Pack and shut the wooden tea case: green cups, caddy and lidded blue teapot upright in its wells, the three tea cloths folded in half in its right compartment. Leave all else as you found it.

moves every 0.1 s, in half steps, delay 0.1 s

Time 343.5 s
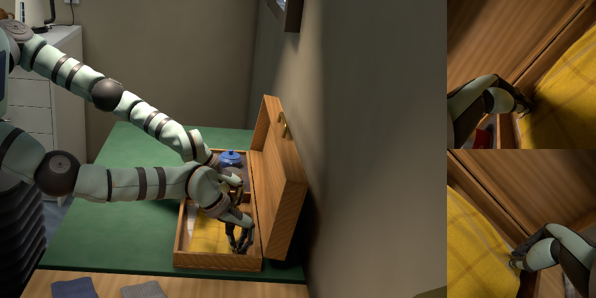C523 R521668492505600501600495501000t513530606i518541605m502541606e426615467 L518670542514599501401514499000t512461605i521462604m504454607e426610578

L496498503m500509496
L496498503
hold
R496498501 L496498501
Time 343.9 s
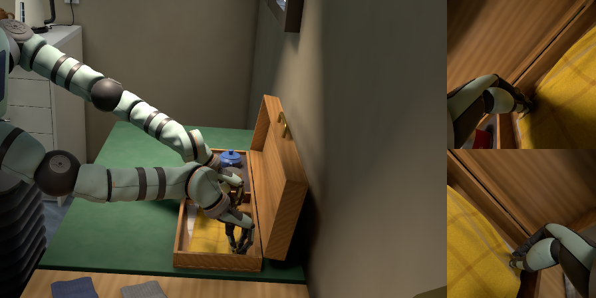C523 R521669492505600501600495501000t512530606i517542605m502541606e426615467 L518670542514599501401514498000t512460604i521462604m504454607e426609577

Li496507497
hold
Rt502520493
Li497509496
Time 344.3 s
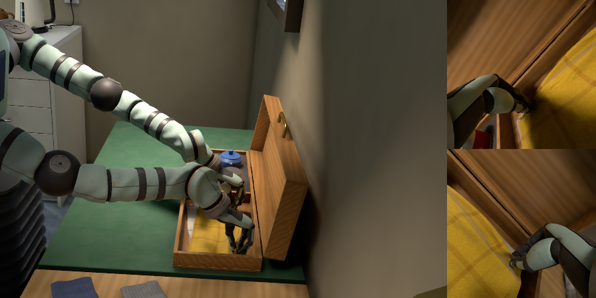C523 R521669492505600501600495501000t512530606i517542605m502541606e426615467 L518670542514599501401514499000t511460604i519460605m503454607e426609576

Lt503485494
hold
hold
R496494501 L492496501
R494492501 L490494502
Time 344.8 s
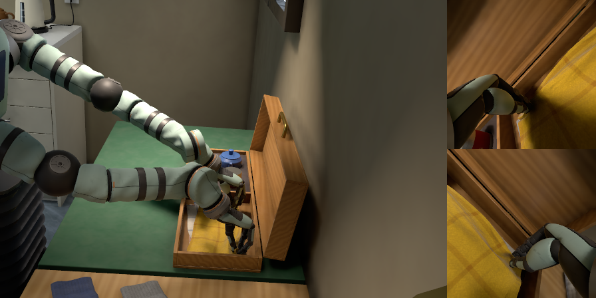C523 R521669492505600501600495501000t512530606i517542605m502541606e426615467 L518670542514599501401514499000t511459604i519461605m503454607e426609577

R492490501 L490492502
R490486502 L488488504
R488482502 L486484502
R488482500 L486480502
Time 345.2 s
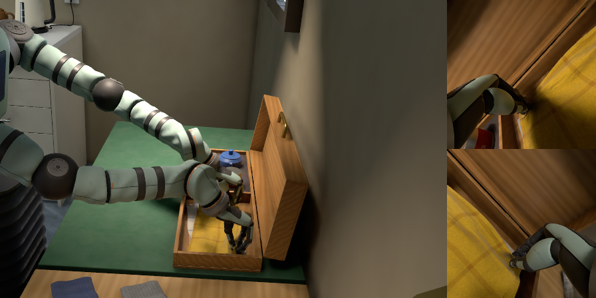C523 R520667492505600501600495501000t512530606i517542605m502541606e425616464 L517668542514599501401514498000t511458604i519461605m504458605e426611582

R488482500 L486482502
R490484502 L488484502
R492488501e503492495 L490488502
R494492499 L494492501e504492501
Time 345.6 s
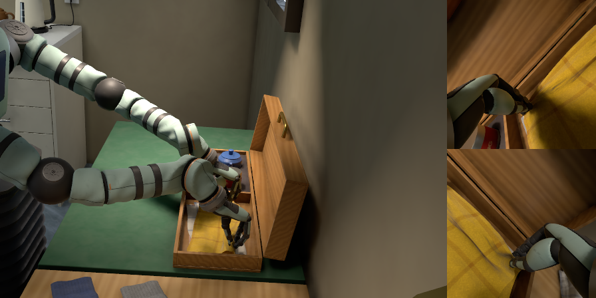C523 R518664492505600501600495501000t512530606i517542605m502541606e424616461 L515665542514599501401514499000t511458604i519461605m504458605e426611586

Lt501505501i499498501m500500499e504490497
Lm500500499
Lm500501500
Lt501503500i500499500m500501500
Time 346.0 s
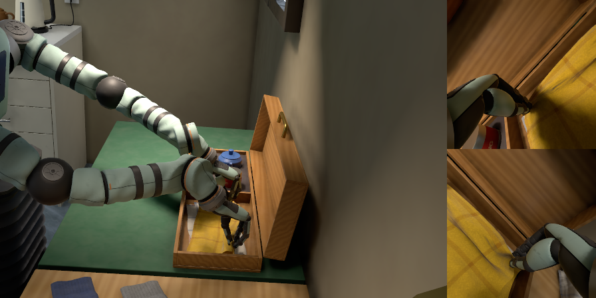C523 R518664492505600501600495501000t512530606i517542605m502541606e425616461 L515665542514599501401514499000t511461604i518459605m503457605e427610586

hold
Lt501503500i500498501m499500500
Li501497501
Lt501502500i501497501
Lt501501500i501498501
